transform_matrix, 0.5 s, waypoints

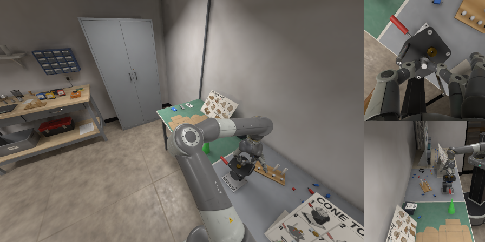R 542 -59 258, 0 -6 -100, -1 -100 6, 14, tips 0 -20 175, 30 108 170, 0 17 176, -30 108 170. Base. Camera 22 182 903, 75 22 -62, 28 -96 0
matrix: 1.000 -0.009 0.001 0.542 -0.009 -0.998 -0.057 -0.059 0.001 0.057 -0.998 0.258; gripper: 0.014; thumb: 0.000 -0.020 0.175; index: 0.030 0.108 0.170; middle: 0.000 0.017 0.176; ring: -0.030 0.108 0.170
base: 0.000 0.000 0.000

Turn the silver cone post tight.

matrix: 0.960 -0.280 -0.014 0.541 -0.280 -0.958 -0.055 -0.059 0.002 0.057 -0.998 0.255; gripper: 0.000; thumb: 0.000 -0.016 0.173; index: 0.030 0.097 0.176; middle: 0.000 0.011 0.174; ring: -0.030 0.097 0.175
